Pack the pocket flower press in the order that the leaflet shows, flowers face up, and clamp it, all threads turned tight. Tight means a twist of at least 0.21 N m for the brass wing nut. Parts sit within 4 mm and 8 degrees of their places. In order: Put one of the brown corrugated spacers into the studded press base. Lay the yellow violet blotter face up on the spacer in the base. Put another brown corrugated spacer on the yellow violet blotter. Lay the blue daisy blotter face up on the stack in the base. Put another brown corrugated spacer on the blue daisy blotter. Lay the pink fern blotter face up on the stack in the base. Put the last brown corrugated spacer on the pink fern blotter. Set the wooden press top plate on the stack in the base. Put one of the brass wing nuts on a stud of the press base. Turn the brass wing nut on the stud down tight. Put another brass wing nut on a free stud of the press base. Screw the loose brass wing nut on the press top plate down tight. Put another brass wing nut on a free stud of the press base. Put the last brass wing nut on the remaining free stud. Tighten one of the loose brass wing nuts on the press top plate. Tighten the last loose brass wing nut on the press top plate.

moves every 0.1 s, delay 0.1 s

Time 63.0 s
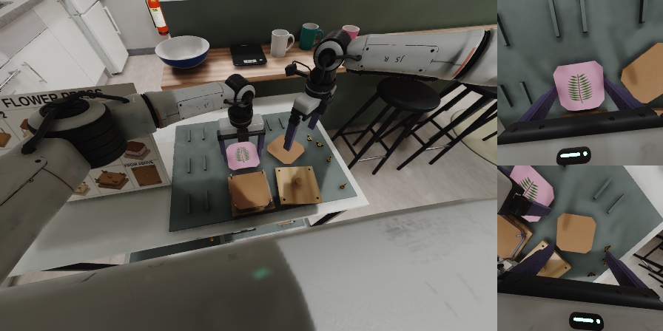C558 R545608350500600500572500569128e603526305 L495625344500600500598500518115e439544295 E490557

L500464497
L503466484
L507475468
L508487457
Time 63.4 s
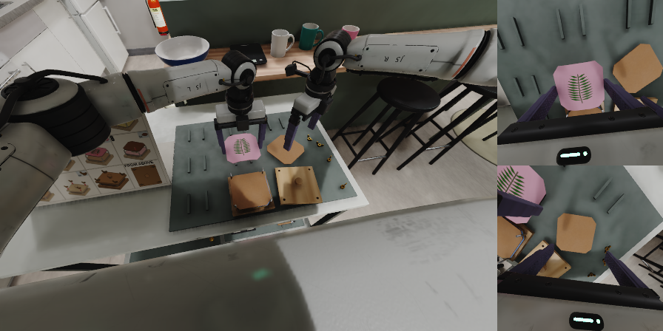C558 R545608350500600500572500569128e603526305 L495612341500600500598500518115e436537296 E490557

L509496451
L510500450
L510502452
L507504462
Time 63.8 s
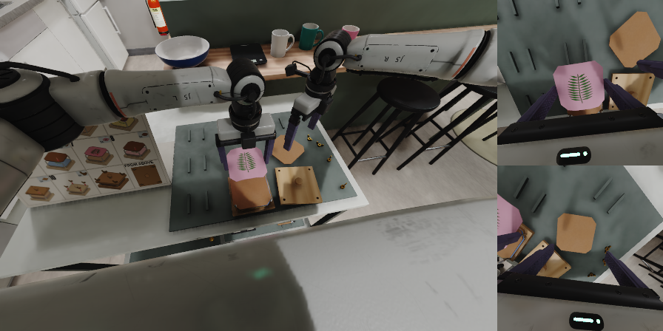C558 R545608350500600500572500569128e603526305 L499608321500600501598500518115e429534295 E490557

L505506473
L504507483e500499500
L503506489e500500500
hold
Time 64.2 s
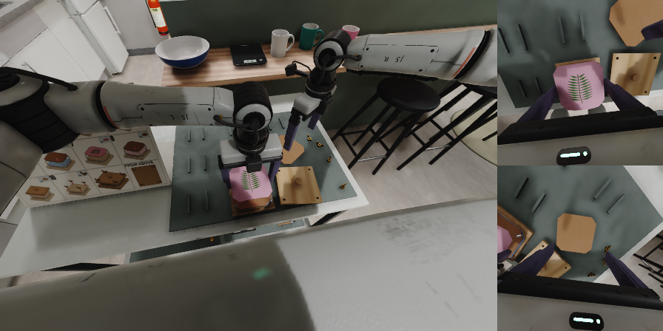C558 R545608350500600500572500569128e603526305 L502611308500600500598500518115e428535295 E490557

hold
L500500500
hold
hold
hold
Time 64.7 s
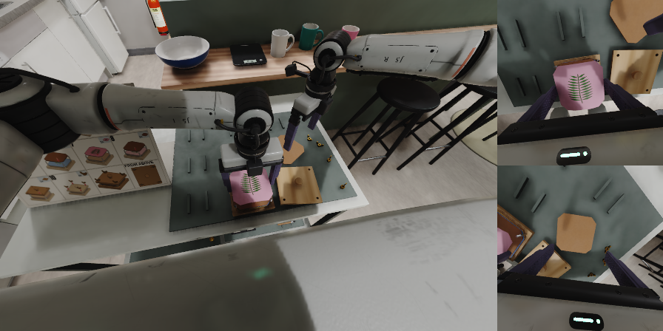C558 R545608350500600500572500569128e603526305 L502611307500600500598500518115e428535295 E490557

L500503501
L501506501
L501508500
L500509500
L499512500
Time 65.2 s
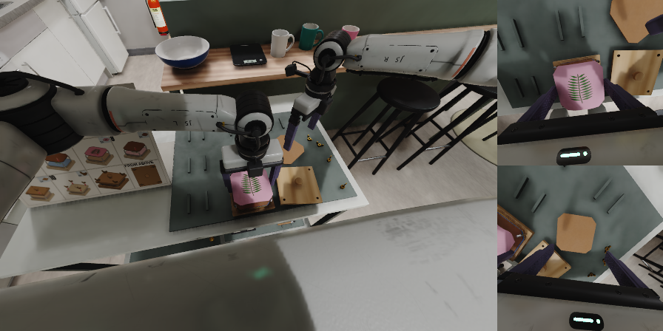C558 R545608350500600500572500569128e603526305 L502613307500600500598500518115e429536295 E490557

L500514500
L500512500
L500509500500500499513
hold
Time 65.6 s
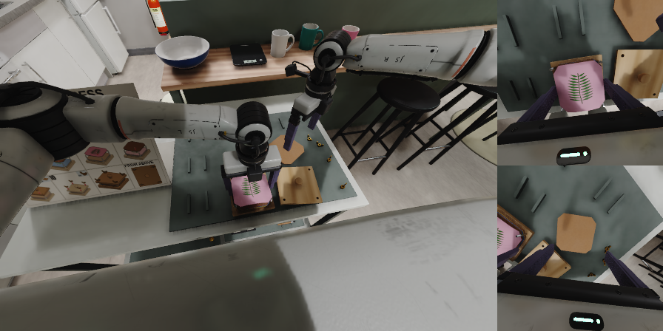C558 R545608350500600500572500569128e603526305 L502619307500600500598500518115e429539295 E490557

hold
hold
hold
hold
